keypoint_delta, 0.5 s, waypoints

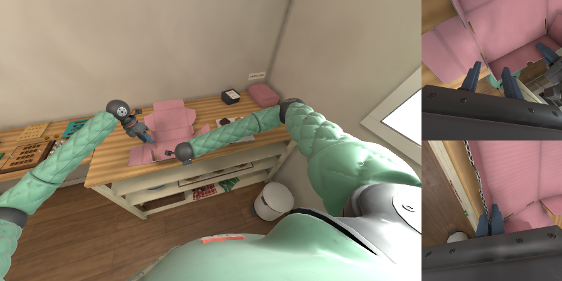R -139 680 464, -12 86 49, -20 -51 84, 3. L -337 576 489, 29 96 -2, 89 -27 -36, 40. Base. Head -15 49. Camera 712, 0 76 65, 100 0 0

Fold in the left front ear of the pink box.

R492490532513516454514528449 L504501552459516451464502537 B500500500 E501500
